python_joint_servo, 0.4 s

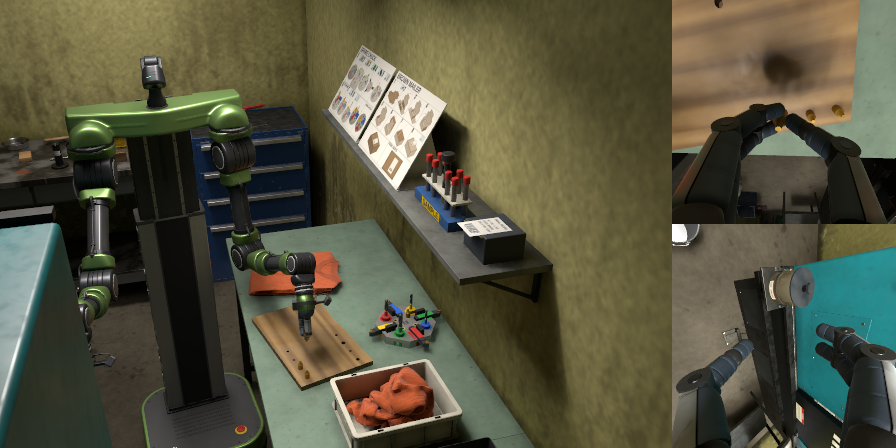R joints 10 42 73 0 -113 -5, 777 -343 250, 67 -7 -74, 73 -7 67, 70, tips 0 -44 146, 12 43 147, -12 43 147. L joints 18 1 114 18 -79 154, 505 322 112, 0 0 -100, 99 -17 0, 2, tips 0 10 143, 12 -8 145, -12 -12 146. Torso joints 680. Base. Camera 2133 -184 1386, -83 31 -46, 36 93 -1
right.servo_j([0.183, 0.740, 1.276, -0.003, -1.971, -0.086])
right.gripper.move(0.070)
right.move_thumb(0.000, -0.044, 0.146)
right.move_index(0.012, 0.043, 0.147)
right.move_middle(-0.012, 0.043, 0.147)
left.servo_j([0.315, 0.015, 1.986, 0.314, -1.371, 2.696])
left.gripper.move(0.002)
left.move_thumb(0.000, 0.010, 0.143)
left.move_index(0.012, -0.008, 0.145)
left.move_middle(-0.012, -0.012, 0.146)
torso.move(0.680)
base.move(0.000, 0.000, 0.000)

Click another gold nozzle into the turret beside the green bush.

right.servo_j([0.183, 0.740, 1.277, -0.004, -1.971, -0.086])
right.move_thumb(0.000, -0.045, 0.146)
right.move_index(0.012, 0.044, 0.147)
right.move_middle(-0.012, 0.044, 0.147)
left.servo_j([0.585, 0.186, 1.951, 0.340, -1.510, 2.691])
left.gripper.move(0.000)
left.move_thumb(0.000, -0.006, 0.135)
left.move_index(0.012, 0.004, 0.140)
left.move_middle(-0.012, 0.005, 0.139)
